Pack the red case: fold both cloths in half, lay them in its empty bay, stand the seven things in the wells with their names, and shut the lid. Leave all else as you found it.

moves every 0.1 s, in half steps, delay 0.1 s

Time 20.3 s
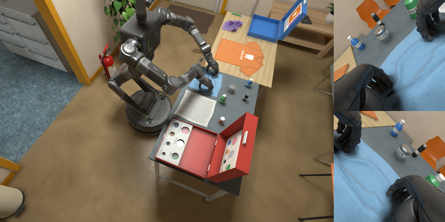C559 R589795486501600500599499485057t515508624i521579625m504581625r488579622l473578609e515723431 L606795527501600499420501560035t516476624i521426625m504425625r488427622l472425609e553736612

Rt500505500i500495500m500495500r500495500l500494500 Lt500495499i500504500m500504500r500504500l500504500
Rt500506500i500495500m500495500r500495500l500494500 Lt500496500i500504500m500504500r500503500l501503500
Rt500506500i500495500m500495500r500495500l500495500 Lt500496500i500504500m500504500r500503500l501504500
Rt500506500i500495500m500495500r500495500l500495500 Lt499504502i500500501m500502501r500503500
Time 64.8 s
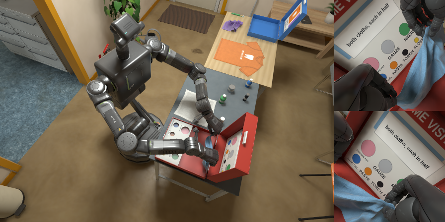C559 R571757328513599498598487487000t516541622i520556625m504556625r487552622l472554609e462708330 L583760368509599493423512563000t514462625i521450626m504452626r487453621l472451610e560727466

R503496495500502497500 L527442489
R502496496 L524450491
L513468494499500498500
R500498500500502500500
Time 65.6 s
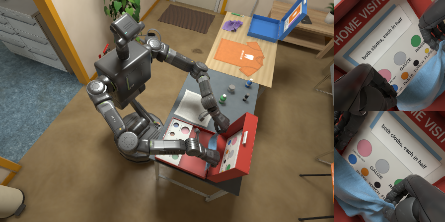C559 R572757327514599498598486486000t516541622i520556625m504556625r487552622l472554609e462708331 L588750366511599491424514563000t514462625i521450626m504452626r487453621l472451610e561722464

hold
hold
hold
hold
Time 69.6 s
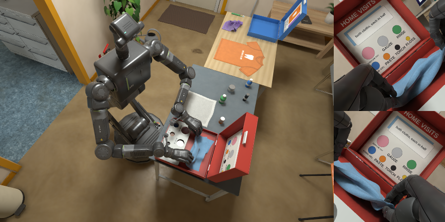C559 R544787338552585493584447487000t516541622i520556625m504556625r487552622l472554609e420755341 L562787378542585468432553551000t514462625i521450626m504452626r487453621l472451610e546752483

L500500500
R500500503
hold
hold
R498500501 L500508500503500503500
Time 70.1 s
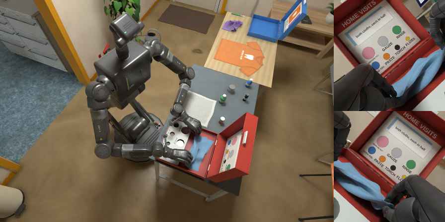C559 R544787337553585492584447487000t516541622i520556625m504556625r487552622l472554609e420756341 L562787378542585468433553551000t514462625i521450626m504452626r487453621l472451610e546752482

R498502501500500503500 L506518498505500506500
R497504503 L512520496506498508500
R497504503500500503500 L519516492505498506500
R497504503500500503500 L522510490504498505500
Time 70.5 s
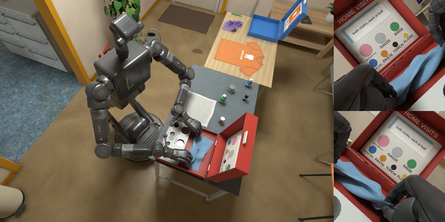C559 R544788338552585492584448487000t516541622i520556625m504556625r487552622l472554609e420756341 L563790377539587471430549552000t514462625i521450626m504452626r487453621l472451610e546752481

R497502503 L524504488
R497500503501500502500 L524500488501496502500
R498500504501500502500 L526498487500496500500
L524498488500496500500
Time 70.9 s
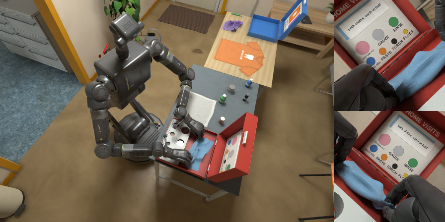C559 R543789338550586493585449487000t516541622i520556625m504556625r487552622l472554609e420756341 L568791375538588473428547552000t514462625i521450626m504452626r487453621l472451610e546751478

L521498488500496500500
R498498501
L506498498
hold
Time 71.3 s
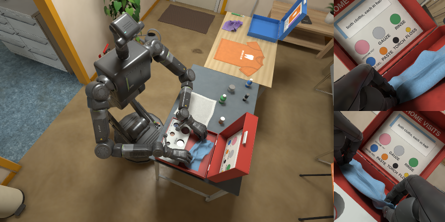C559 R543789338550586493585450487000t516541622i520556625m504556625r487552622l472554609e420756341 L571792373539588474427547550000t514462625i521450626m504452626r487453621l472451610e546751476

hold
hold
R515482496501500507500 L506474498502502506500e517480496
R530466489501500514500 L515448496507504512500
R543448486502500519500 L524426491510504515500
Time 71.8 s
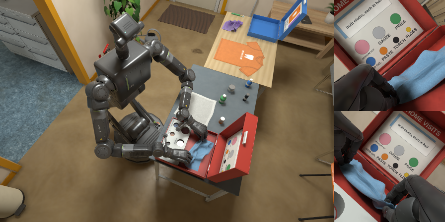C559 R545788337548588493587452487000t516541622i520556625m504556625r487552622l472554609e424753338 L572789372537589474427545551000t514462625i521450626m504452626r487453621l472451610e549748476

R544448485502500522500 L525424493511506517500
R547444485502500522500 L525422490511506517500
R549444484504500520500e574424468 L525420490513504516500
R549444484504500520500e574410468 L524420488511504514500
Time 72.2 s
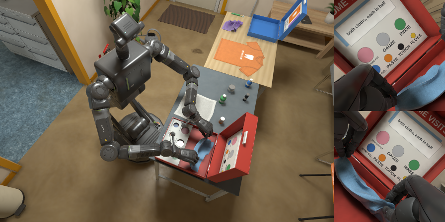C559 R553779334535593495592464486000t516541622i520556625m504556625r487552622l472554609e437741332 L577775370526595480424533557000t514462625i521450626m504452626r487453621l472451610e554739473

R547444482502500519500e571414476 L524422488510504512500
R544446485501500517500 L527422489510504512500
R543446486503500516500 L526424487509502511500e520446471
R543446486501500514500 L526422487508502509500
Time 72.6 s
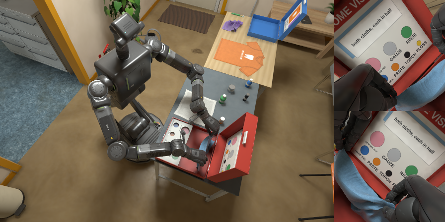C559 R562769331524597496596476486000t516541622i520556625m504556625r487552622l472554609e450727329 L582761368517598487423522561000t514462625i521450626m504452626r487453621l472451610e559730468

R541448487502500512500 L524424488506500508500
R534456491500500510500 L522434490505500506500
R525464493501500507500 L518444490502500506500
R515476496 L509466495503500503500
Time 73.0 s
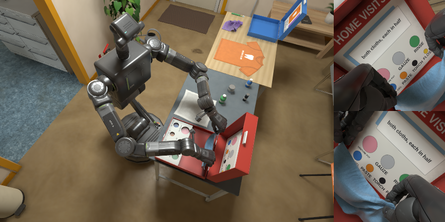C559 R569760328515599498598484485000t516541622i520556625m504556625r487552622l472554609e460720332 L586748366512599491423515562000t514462625i521449626m504452626r487453621l472451610e561721463

L502484499501500502500
R498496501500500500500
L498498501
hold
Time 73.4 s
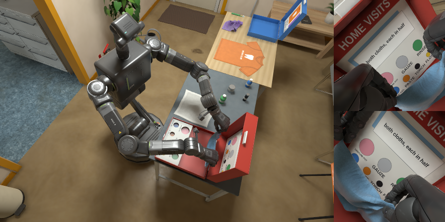C559 R570758328514599498598486486000t516541622i520556625m504556625r487552622l472554609e461719333 L587745365511599492423514562000t514462625i521449626m504452626r487453621l472451610e561720462

hold
hold
hold
hold
